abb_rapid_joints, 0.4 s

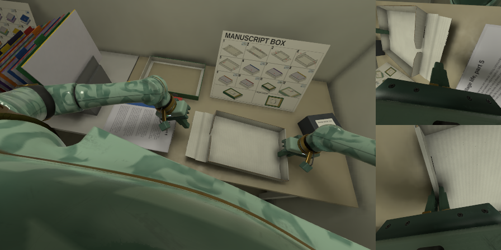R joints 70 40 -117 77 102 -49 40, 427 -260 822, -3 15 -99, -20 97 16, 6. L joints 28 50 -58 114 80 -69 81, 346 147 920, 9 -48 -87, -18 86 -49, 0. Torso joints 459. Base. Camera 89 26 1476, 41 18 -89, 41 -91 0
T_ROB_R: MoveAbsJ [69.9,39.6,-116.6,76.9,102.1,-48.9,39.7], vmax, fine, tool0;
T_ROB_R: g_MoveTo 5.7;
T_ROB_L: MoveAbsJ [27.9,50.2,-58.1,114.2,79.9,-68.8,80.7], vmax, fine, tool0;
T_ROB_L: g_MoveTo 0.0;
Set_torso [459.4];
Set_base [0.0,0.0,0.0];

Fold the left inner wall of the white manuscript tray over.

T_ROB_R: MoveAbsJ [67.3,41.5,-112.4,74.4,109.6,-48.5,29.3], vmax, fine, tool0;
T_ROB_R: g_MoveTo 0.0;
T_ROB_L: MoveAbsJ [23.2,50.3,-56.0,109.0,82.4,-57.6,66.9], vmax, fine, tool0;
T_ROB_L: g_MoveTo 0.2;
